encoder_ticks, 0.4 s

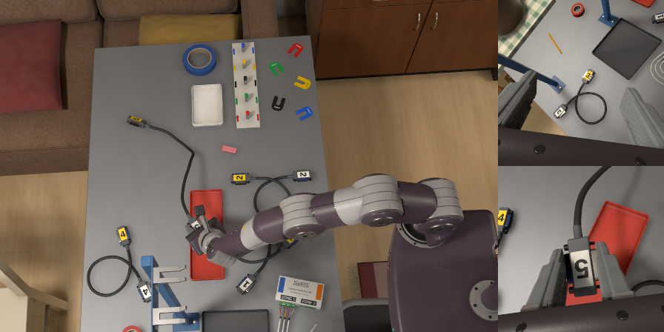R joints -5 61 35 48 -74 38 -58, 646 -271 151, 37 -56 -74, -82 -57 2, 34. L joints 33 -4 23 131 85 37 9, 424 247 407, 60 -32 -73, -76 -51 -40, 94. Torso joints 822. Base. Camera 474 279 1781, 1 -41 -91, -100 2 -2
1992,2737,2446,2594,1205,2477,1388,34,2419,2008,2309,3537,3010,2472,2149,94,822,0,0,2048

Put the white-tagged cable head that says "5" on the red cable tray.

1965,2918,2388,2487,1235,2468,1390,0,2419,2008,2309,3537,3010,2472,2149,94,822,0,0,2048
